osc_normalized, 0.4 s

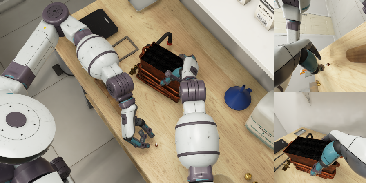R 766 -21 160, -18 54 -82, 95 33 1, 119, tips 25 -12 153, 33 132 153, 7 126 155. L 528 -175 71, 43 -63 -65, 83 56 0, 11, tips 22 -36 153, 23 -80 155, 8 -54 93. Camera 265 -552 1464, 23 37 -90, 82 -57 -3

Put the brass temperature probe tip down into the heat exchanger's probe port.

[-0.003, -0.003, -0.009, 0.000, 0.000, 0.000, -0.78, 0.000, 0.000, 0.000, 0.000, 0.000, 0.000, 0.000, 0.000, 0.000, 0.019, -0.032, -0.080, 0.000, 0.000, 0.000, 0.80, 0.000, 0.000, 0.000, 0.000, 0.000, 0.000, 0.000, 0.000, 0.000]
